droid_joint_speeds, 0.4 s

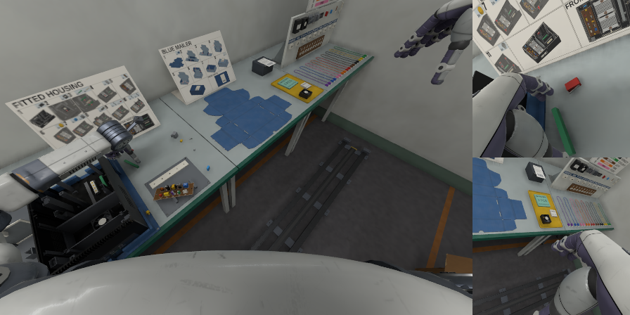R joints 0 119 21 106 -72 65 -154, 488 -391 451, 0 0 -100, 100 0 0, 96, tips 15 -12 123, 21 106 124, 4 106 125, -13 107 122, -28 104 102. L joints 44 63 -59 97 33 -86 99, 534 470 47, 0 0 -100, -42 -91 0, 91, tips 15 6 124, 24 -100 125, 6 -100 126, -10 -40 66, -21 -39 60. Torso joints 678. Base. Head 0 54. Camera 123 0 614, 58 0 -81, 0 -100 0

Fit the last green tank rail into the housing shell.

[0.00, 0.00, 0.00, 0.00, 0.00, 0.00, 0.00, 0.00, 0.000, 0.000, 0.000, 0.000, 0.000, 0.000, 0.000, 0.000, 0.000, 0.000, 0.000, 0.000, 0.000, 0.000, 0.000, -0.07, 0.02, -0.12, -0.07, -0.05, 0.18, 0.10, 0.05, 0.000, 0.000, 0.000, 0.000, 0.000, 0.000, 0.000, 0.000, 0.000, 0.000, 0.000, 0.000, 0.000, 0.000, 0.000, 0.000, 0.000, 0.000, 0.000, 0.00, 0.00]
